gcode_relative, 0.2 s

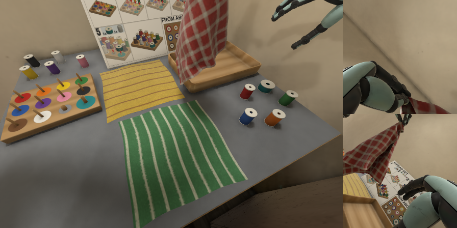R 640 -269 189, 24 50 -83, 44 71 55, 70, tips 12 -2 105, 18 81 105, 3 81 105. L 618 -54 359, 66 -39 -65, -55 33 -76, 0, tips 12 -35 104, 18 -40 105, 3 -38 105. Base. Head 0 28. Camera 305 -1 315, 60 0 -80, 0 -100 0

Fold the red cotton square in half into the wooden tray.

T1 G91 G1 X-16.0 Y5.4 Z1.3 A-0.6 B-2.0 C3.9 S70.2
T2 G91 G1 X-24.8 Y10.8 Z0.7 A0.1 B-0.3 C-4.7 S0.0
